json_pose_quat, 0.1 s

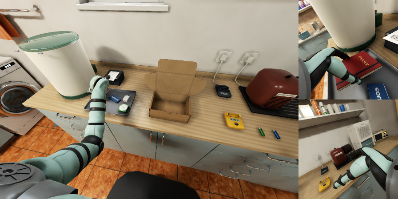R 247 -528 207, 81 51 -30, 57 -80 18, 81, tips 13 -10 103, 18 89 104, 3 90 105. L 536 467 69, 38 6 -92, 7 -100 -3, 71, tips 13 2 105, 17 -78 107, 3 -85 105. Base. Head 13 43. Camera 108 19 568, 66 16 -74, 22 -97 -2
{"right": {"position": [0.247, -0.528, 0.207], "rotation": [0.110, -0.750, -0.297, -0.581], "gripper": 0.081, "thumb": [0.013, -0.010, 0.103], "index": [0.018, 0.089, 0.104], "middle": [0.003, 0.090, 0.105]}, "left": {"position": [0.536, 0.467, 0.069], "rotation": [0.023, -0.980, -0.031, -0.196], "gripper": 0.071, "thumb": [0.013, 0.002, 0.105], "index": [0.017, -0.078, 0.107], "middle": [0.003, -0.085, 0.105]}, "base": [0.000, 0.000, 0.000], "head": [0.225, 0.758]}

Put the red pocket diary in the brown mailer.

{"right": {"position": [0.247, -0.529, 0.206]}, "left": {"position": [0.535, 0.430, 0.088], "rotation": [0.013, -0.980, 0.042, -0.196], "gripper": 0.056, "thumb": [0.014, -0.017, 0.106], "index": [0.017, -0.070, 0.107], "middle": [0.004, -0.074, 0.105]}}
